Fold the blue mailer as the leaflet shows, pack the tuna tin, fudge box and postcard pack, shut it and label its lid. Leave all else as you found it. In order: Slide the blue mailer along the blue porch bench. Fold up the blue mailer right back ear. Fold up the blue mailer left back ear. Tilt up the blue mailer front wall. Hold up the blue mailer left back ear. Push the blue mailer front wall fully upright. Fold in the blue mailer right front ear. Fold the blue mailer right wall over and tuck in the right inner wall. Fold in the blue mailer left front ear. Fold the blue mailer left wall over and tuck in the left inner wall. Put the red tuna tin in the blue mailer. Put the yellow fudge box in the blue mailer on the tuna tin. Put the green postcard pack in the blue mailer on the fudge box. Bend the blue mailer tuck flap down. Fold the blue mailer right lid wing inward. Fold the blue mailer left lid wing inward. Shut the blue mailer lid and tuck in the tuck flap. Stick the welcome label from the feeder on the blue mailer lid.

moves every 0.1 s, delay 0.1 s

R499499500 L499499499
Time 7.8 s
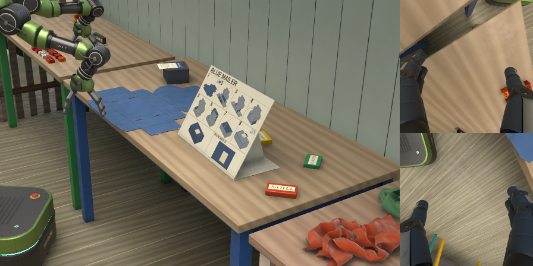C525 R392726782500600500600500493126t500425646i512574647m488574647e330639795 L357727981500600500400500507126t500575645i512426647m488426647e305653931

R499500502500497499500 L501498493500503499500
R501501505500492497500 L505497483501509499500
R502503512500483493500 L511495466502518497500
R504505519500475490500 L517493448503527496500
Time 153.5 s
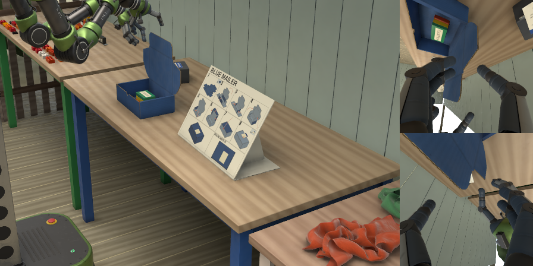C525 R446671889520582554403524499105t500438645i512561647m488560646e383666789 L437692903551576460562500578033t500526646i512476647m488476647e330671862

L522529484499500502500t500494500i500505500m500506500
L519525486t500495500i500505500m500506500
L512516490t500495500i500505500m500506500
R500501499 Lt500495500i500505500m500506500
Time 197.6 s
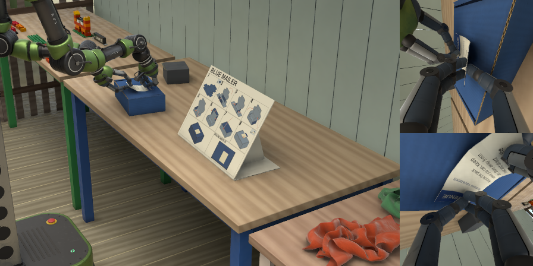C525 R447728864491581557416462540000t500494644i512505645m488503646e383672773 L426726856582547532456588483000t500506645i512494645m488494647e302676844

hold
hold
Rt500509495i500490497m500492496
Rt500518490i500484493m500486492 L501500501
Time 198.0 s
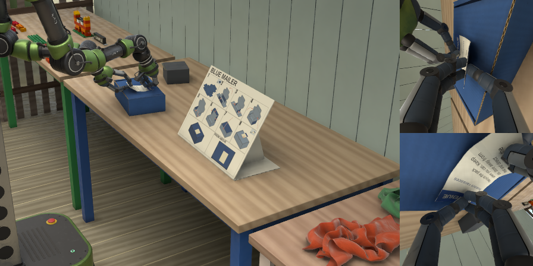C525 R447728864490581557417462540000t500495644i512505645m488502646e383672773 L426726856582547532456588483000t500506645i512494645m488494647e302676844

Rt500521487i500480491m500483490
Rt500518489
Ri500481492
hold
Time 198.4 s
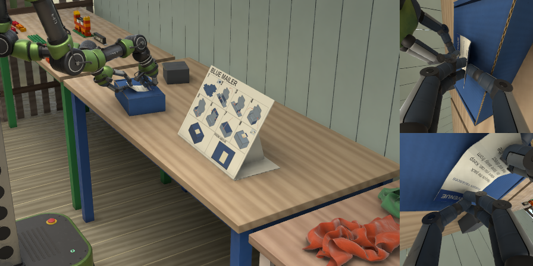C525 R447728864490581557417462540000t500500642i512504645m488501645e383672773 L426726856582547532456588483000t500506645i512494645m488494647e302676844

hold
Lt500494497i500504498m500507497
Rt500511494i500485494m500488494 Lt500500501i500500501m500501500
Rt500505497i500490497m500493497 Lt500502500i500498500m500499500
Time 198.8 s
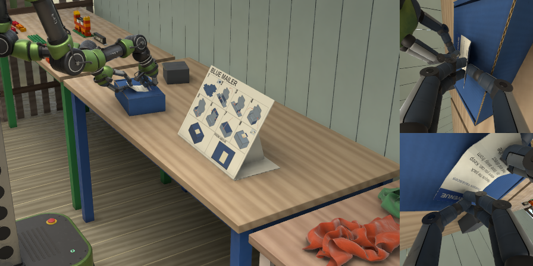C525 R447728864490581557417462540000t500499642i512504645m488501645e383672773 L426726856582547532456588483000t500507645i512494646m488493647e302676844

Rt500498501i500496500m500499500 Lt500503500i500497500m500497500
Rt500495502i500499501m500501501 Lt500504499i500496499m500496499
Rt500496501m500501500 Lt500509500i500492500m500491500
Ri500498501m500501500 Lt500514501i500490501m500489500
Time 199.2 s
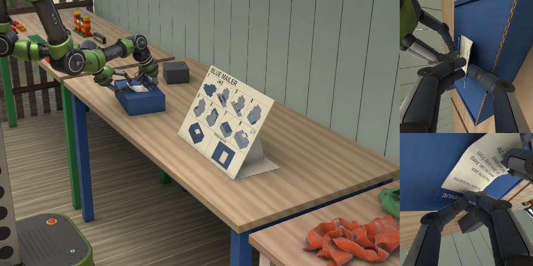C525 R447728864490582557417462540000t500495643i512505645m488502646e383672773 L426726856582547532457588483004t500510644i512489645m488489646e303676844

Lt500516501i500491501
Lt500516502
Ri500497501 Lt500515502
Lt500515502
